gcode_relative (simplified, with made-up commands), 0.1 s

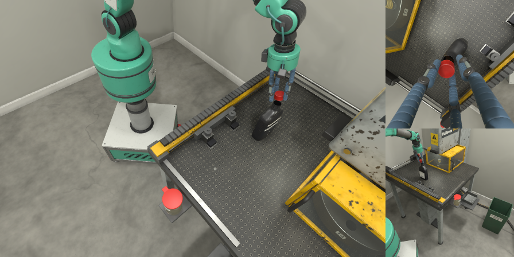R 778 -424 263, 21 -12 -97, -85 -51 -12, 44. Camera 466 -1053 878, -2 58 -82, 100 7 3

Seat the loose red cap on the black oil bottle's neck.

G91 G1 X0.0 Y0.0 Z0.0 A0.0 B0.0 C0.0 S4.4
